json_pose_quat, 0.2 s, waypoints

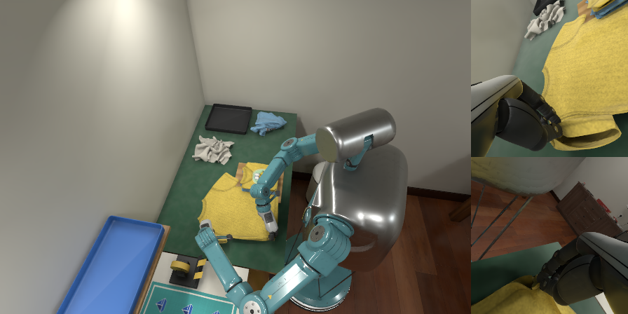R 267 131 34, -7 9 -99, -65 75 11, 0, tips 15 48 121, 23 53 124, 4 55 124. L 510 266 71, -3 3 -100, -71 70 5, 0, tips 16 -42 123, 21 -55 125, 3 -49 122. Base. Camera 164 594 1195, 30 -54 -78, -90 -43 -5
{"right": {"position": [0.267, 0.131, 0.034], "rotation": [0.018, 0.350, -0.935, -0.053], "gripper": 0.000, "thumb": [0.015, 0.048, 0.121], "index": [0.023, 0.053, 0.124], "middle": [0.004, 0.055, 0.124]}, "left": {"position": [0.510, 0.266, 0.071], "rotation": [0.007, 0.387, -0.922, -0.022], "gripper": 0.000, "thumb": [0.016, -0.042, 0.123], "index": [0.021, -0.055, 0.125], "middle": [0.003, -0.049, 0.122]}, "base": [0.000, 0.000, 0.000]}

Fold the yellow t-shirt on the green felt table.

{"right": {"position": [0.268, 0.127, 0.036], "rotation": [0.025, 0.341, -0.937, -0.071], "thumb": [0.019, 0.073, 0.107], "index": [0.019, 0.034, 0.114], "middle": [0.005, 0.046, 0.120]}, "left": {"position": [0.516, 0.251, 0.082], "rotation": [0.013, 0.374, -0.927, -0.034], "thumb": [0.020, -0.072, 0.107], "index": [0.019, -0.031, 0.113], "middle": [0.004, -0.043, 0.119]}}
